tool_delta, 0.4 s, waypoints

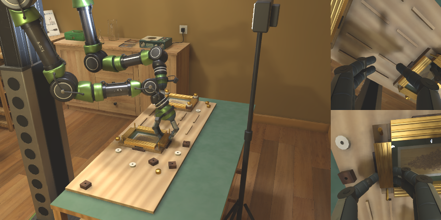R -9 707 1221, 0 100 0, -94 0 35, 25, tips 0 -22 145, 12 20 146, -12 20 147. L -28 634 1413, 0 100 0, 16 0 -99, 42, tips 0 30 145, 12 -29 147, -12 -29 147. Camera 1572, -1 43 90, 100 1 0

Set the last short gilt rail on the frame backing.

R500501501500500500509t500495499i500505500m500505500 L500500500500500500499t500499500i500500500m500500500
